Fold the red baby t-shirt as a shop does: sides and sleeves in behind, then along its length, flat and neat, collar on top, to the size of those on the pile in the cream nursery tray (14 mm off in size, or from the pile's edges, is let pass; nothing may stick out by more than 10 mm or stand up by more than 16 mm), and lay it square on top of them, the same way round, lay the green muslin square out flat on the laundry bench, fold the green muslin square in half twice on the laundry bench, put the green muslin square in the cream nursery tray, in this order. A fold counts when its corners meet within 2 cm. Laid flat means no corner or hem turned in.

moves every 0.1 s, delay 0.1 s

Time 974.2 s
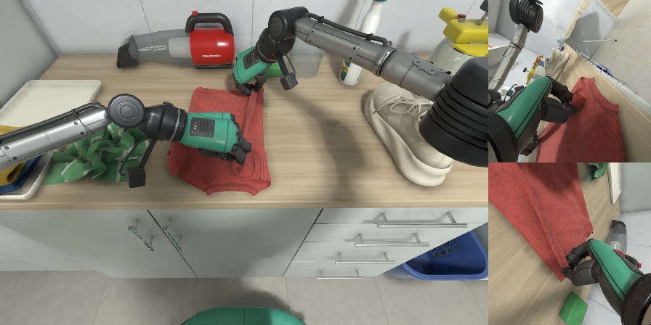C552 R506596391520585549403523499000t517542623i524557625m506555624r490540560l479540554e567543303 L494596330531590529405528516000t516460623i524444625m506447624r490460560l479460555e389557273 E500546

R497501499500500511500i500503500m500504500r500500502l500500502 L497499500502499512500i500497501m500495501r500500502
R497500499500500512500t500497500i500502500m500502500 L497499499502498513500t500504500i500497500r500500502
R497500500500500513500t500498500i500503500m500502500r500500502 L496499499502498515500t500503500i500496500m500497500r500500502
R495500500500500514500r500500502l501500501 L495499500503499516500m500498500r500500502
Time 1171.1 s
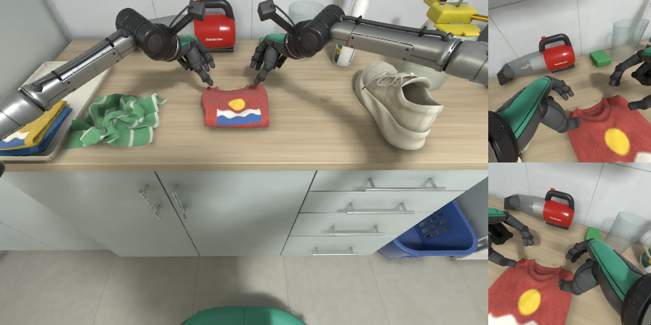C552 R508584391453588507498491600047t515515625i524578626m506578626r490541566l479539560e584535298 L475585391544589513511509401047t515485624i524422625m506422626r490460566l479461559e409555291 E500546

R503497476 L502497477498503500500
R502498485499499500500 L501498485
R500499495
hold
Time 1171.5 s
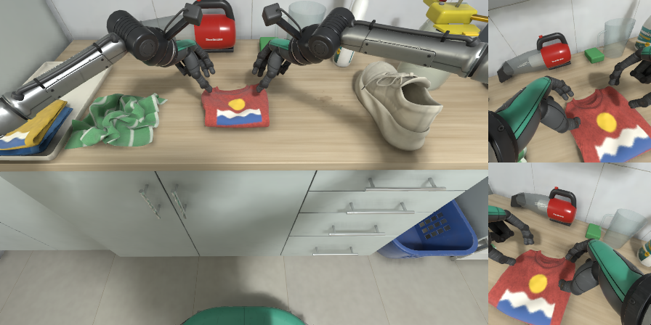C552 R509584384453588505497492600047t515515625i524578626m506578626r490541566l479539560e591535295 L476584384544589510508508401047t515485624i524422625m506422626r490460566l479461559e404555288 E500546

hold
hold
hold
R501499492503498500500 L502499491503502500500
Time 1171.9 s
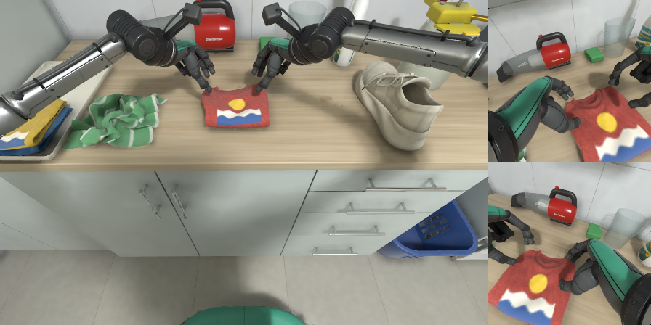C552 R509584383453588505496493600047t515515625i524578626m506578626r490541566l479539560e591535295 L476585384544589510507507401047t515485624i524422625m506422626r490460566l479461559e404555287 E500546

R501498485506497500500e515498491 L503498482506504500500
R501498481507497501500e516498490 L502498480507504500500e483501486
R501498482506497501500 L502498482506504500500
R501500485505497500500 L502500484505504500500
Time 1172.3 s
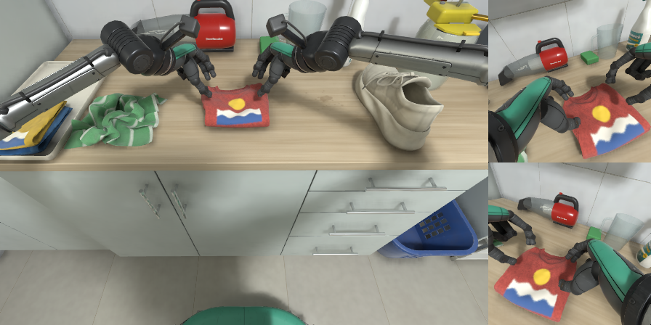C552 R509583378452587510493484598047t515515625i524578626m506578626r490541566l479539560e596534292 L476584377545588515503516401047t515485624i524422625m506422626r490460566l479461559e399556284 E500546

R501501487504497500500 L502501485504504499500
R501501488504497501500 L502501487504504499500
R501501489504497501500 L502501489505504500500
R501501491505497501500 L502500491505503500500
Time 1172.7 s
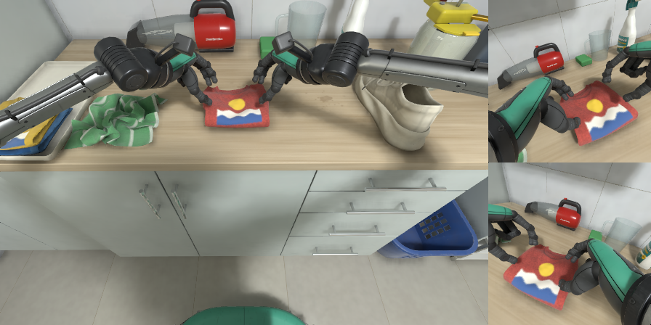C552 R510583372451586514489478597047t515515625i524578626m506578626r490541566l479539560e601536288 L477584371546587519497522403047t515485624i524422625m506422626r490460566l479461559e395557279 E500546

R500501493505498501500 L501501492505503499500
R500505495505498501500 L501505494505503499500
R500508496505497501500 L501509496505503500500
R501511496504497501500 L502511497504503500500
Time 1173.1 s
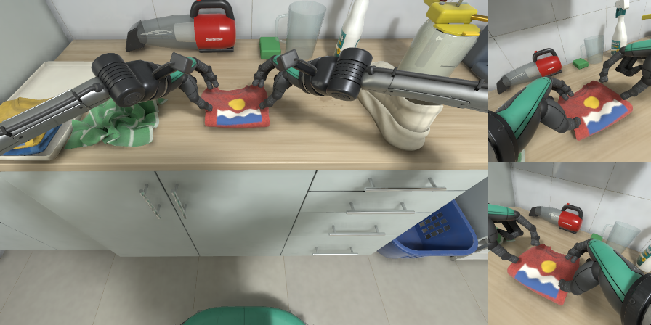C552 R510585370450584519485470594047t515515625i524578626m506578626r490541566l479539560e604539285 L478586369547585523493530405047t515485624i524422625m506422626r490460566l479461559e392558275 E500546

R501512497504498501500 L501512497504502499500
R500511497504499501500 L500510497504501499500
R500509497503500500500 L500508497503500499500
R500507498503500501500 L500508498503500500500
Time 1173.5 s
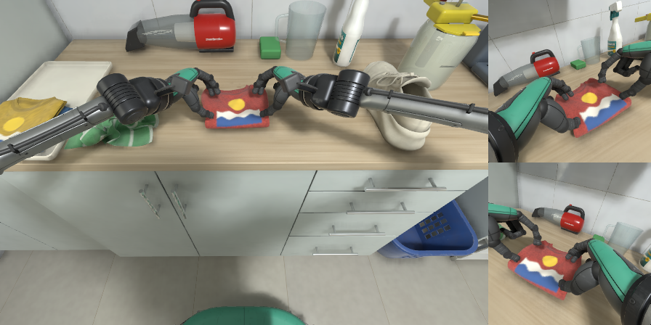C552 R510590368448583523483464592047t515515625i524578626m506578626r490541566l479539560e605544283 L478590367548583527490536407047t515485624i524422625m506422626r490460566l479461559e392561273 E500546

R500507499503500501500 L500507499503500500500
R500506499502500500500 L500507499502500500500
R500506499502500500500 L500506499502500499500
R500505499 L500505499
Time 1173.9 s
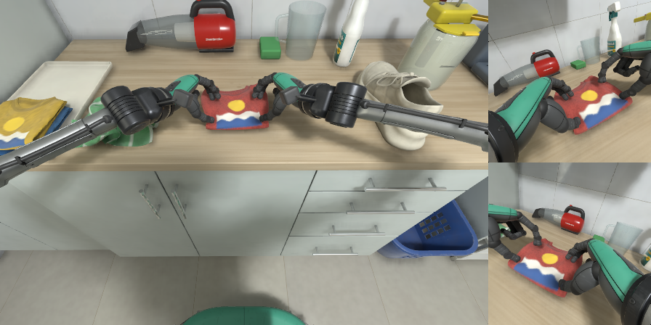C552 R510592368448581526483461591047t515516625i524578626m506578626r490541566l479539560e605548282 L478594367548582530490539409047t515485624i524422625m506422626r490460566l479461559e392564271 E500546

R500505499501500500500 L500504499501500500500
hold
hold
Rt498498500
hold
Lt499502500
hold
hold
Rt498497500 Lt498503500
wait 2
Lt498503500
R500498500 L500498501
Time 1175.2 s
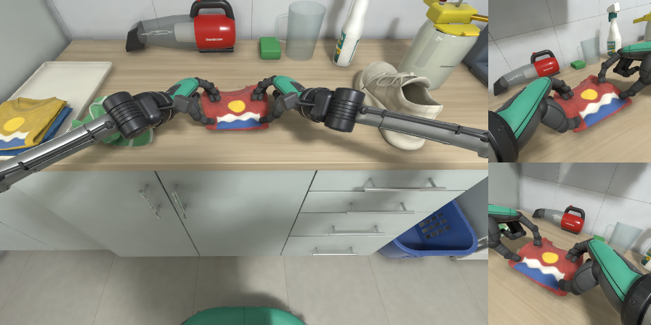C552 R510594368448581527483460590047t516516624i524578626m506578625r490541566l479539560e605550281 L478595367549582531490540409046t515484624i524422625m506422626r490460566l479461559e392565270 E500546

R500492501t497497500 L500492501
R501487501499501500500t497497500e501487503 L500488501499499500500t498503500
R501486501498501500500t498498499 L499487500498499500500
R500488500497501500500t501501500 L499488500497499501500t501499500
